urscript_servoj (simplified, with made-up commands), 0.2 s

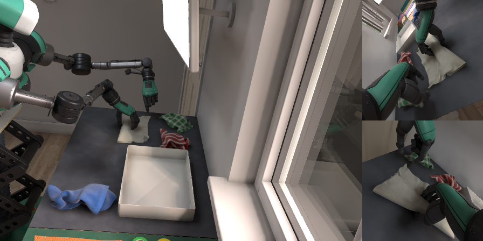R joints 85 -7 -92 73 35 -78 85, 535 180 16, 4 1 -100, 100 4 4, 41, tips 15 20 124, 21 77 125, 4 76 125, -13 74 122, -28 73 109. L joints 69 40 -37 56 89 -87 -87, 626 303 59, 17 1 -99, -4 100 0, 20, tips 15 -22 124, 15 -71 125, 7 -43 74, -10 -40 66, -22 -39 59. Torso joints 185. Base. Camera 620 -1323 808, 10 89 -44, 99 -5 13
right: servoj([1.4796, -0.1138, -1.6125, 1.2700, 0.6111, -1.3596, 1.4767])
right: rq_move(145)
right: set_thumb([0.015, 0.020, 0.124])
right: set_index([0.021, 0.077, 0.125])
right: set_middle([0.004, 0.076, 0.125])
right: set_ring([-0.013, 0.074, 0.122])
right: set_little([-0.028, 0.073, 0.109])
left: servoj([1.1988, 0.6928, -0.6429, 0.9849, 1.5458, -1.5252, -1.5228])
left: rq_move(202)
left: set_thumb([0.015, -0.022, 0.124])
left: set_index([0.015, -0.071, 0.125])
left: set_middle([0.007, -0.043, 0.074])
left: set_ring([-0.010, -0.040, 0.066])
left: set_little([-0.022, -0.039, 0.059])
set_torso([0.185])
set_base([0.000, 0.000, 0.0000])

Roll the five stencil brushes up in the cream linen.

right: servoj([1.4832, -0.1105, -1.6078, 1.2780, 0.6139, -1.3668, 1.4751])
right: rq_move(186)
right: set_thumb([0.015, 0.031, 0.122])
right: set_index([0.021, 0.071, 0.124])
right: set_middle([0.004, 0.074, 0.124])
right: set_ring([-0.012, 0.071, 0.122])
right: set_little([-0.027, 0.074, 0.109])
left: servoj([1.1983, 0.6936, -0.6425, 0.9869, 1.5461, -1.5253, -1.5218])
left: rq_move(201)
left: set_index([0.015, -0.072, 0.125])
left: set_little([-0.021, -0.039, 0.059])
set_base([0.000, 0.000, 0.0001])
